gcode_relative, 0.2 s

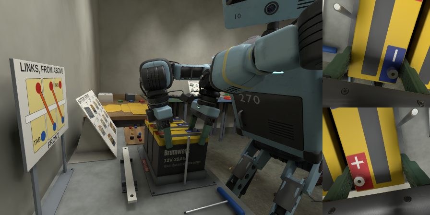R 515 -67 150, -23 0 -97, 17 99 -4, 77. L 397 -47 151, 20 -7 -98, -17 -99 4, 77. Base. Camera 751 364 352, -44 -88 -19, -90 44 5

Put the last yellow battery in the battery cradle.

T1 G91 G1 X-1.1 Y0.5 Z-9.0 A0.0 B0.0 C0.0 S86.9
T2 G91 G1 X0.8 Y-0.3 Z-9.1 A0.0 B0.0 C0.0 S86.9
M100 (base) 0.3 0.0 0.0
